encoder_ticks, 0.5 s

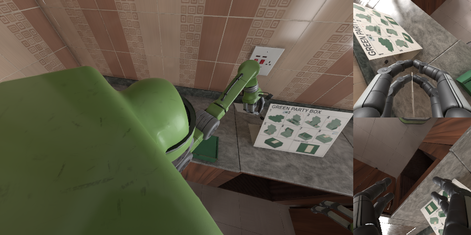R joints 2 -22 97 49 67 -146 -30, 518 -179 1113, 21 14 -97, -1 99 14, 85, tips 19 -51 147, 18 51 147, -18 50 146, -18 -50 146. L joints 22 12 74 33 75 -129 45, 633 288 1144, 38 -36 -85, -92 -23 -31, 0, tips 18 8 146, 18 -5 146, -18 -6 146, -18 7 146. Torso joints 796. Base. Head 66 52. Camera 64 70 1635, 25 56 -79, 91 -41 0
2076,1802,3147,2606,2816,388,1711,85,19,-51,147,18,51,147,-18,50,146,-18,-50,146,2293,2188,2893,2419,2906,580,2561,0,18,8,146,18,-5,146,-18,-6,146,-18,7,146,796,0,0,2048,2800,2639

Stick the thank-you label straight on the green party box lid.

2075,1799,3149,2607,2816,387,1712,85,19,-50,147,18,50,147,-18,50,147,-18,-50,147,2293,2186,2895,2420,2907,579,2562,0,18,5,145,18,-1,144,-18,-2,144,-18,3,145,796,-4,-4,2066,2799,2639
